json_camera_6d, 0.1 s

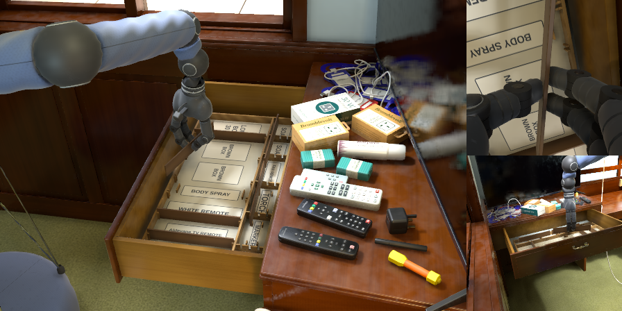R -113 -35 1691, -6 75 66, -85 -38 36, 0, tips 0 -11 175, 15 9 177, -15 9 178. Base. Camera 1823, -7 -79 -61
{"arm": {"position": [-0.113, -0.035, 1.691], "rotation": [-0.519, 0.547, -0.657, -0.853, -0.382, 0.356], "gripper": 0.000, "thumb": [0.000, -0.011, 0.175], "index": [0.015, 0.009, 0.177], "middle": [-0.015, 0.009, 0.178]}, "base": [0.000, 0.000, 0.000]}

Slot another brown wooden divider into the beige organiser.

{"arm": {"position": [-0.106, -0.039, 1.688], "rotation": [-0.646, 0.497, -0.579, -0.762, -0.464, 0.452], "gripper": 0.001, "thumb": [0.000, 0.025, 0.151], "index": [0.015, -0.021, 0.161], "middle": [-0.015, -0.022, 0.160]}, "base": [0.000, 0.000, 0.000]}
